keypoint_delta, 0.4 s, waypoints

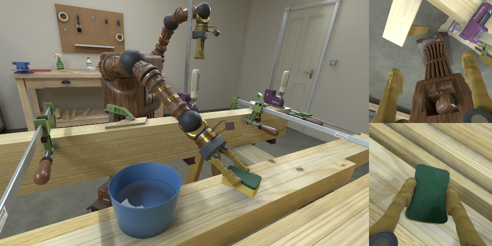R 170 309 449, 68 53 -51, -60 0 -80, 49. L 81 6 1051, 0 100 0, -30 0 -95, 100. Camera 1187, 2 34 94, 100 -6 0

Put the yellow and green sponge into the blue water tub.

R495494495498500496503500503 L500500500500500500500500500
